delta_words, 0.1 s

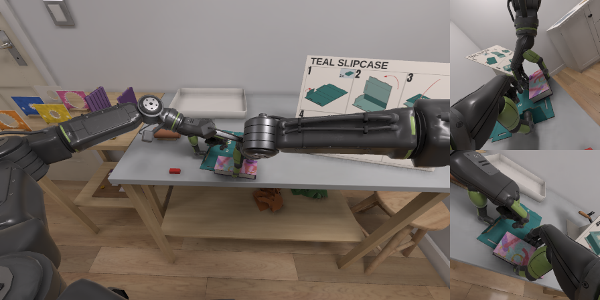R 36 388 373, -17 98 3, 16 -1 99, 51, tips 16 12 124, 22 78 125, 4 78 125, -13 78 121, -28 77 109. L -32 379 419, 41 91 -4, -91 42 6, 29, tips 16 -17 107, 16 -77 108, 6 -44 74, -10 -40 66, -21 -39 59. Base. Head 21 41. Camera 1209, 0 66 75, 100 0 0

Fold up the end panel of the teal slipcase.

R left 1 down 11 near 1 tipaway 0 close 15t503547484i499476495m500488497r500494499l500497500 L right 5 down 7 near 2 tipaway 0 open 2t501502501i500501500m500500500r500500500l500500500 B500500500 E499500
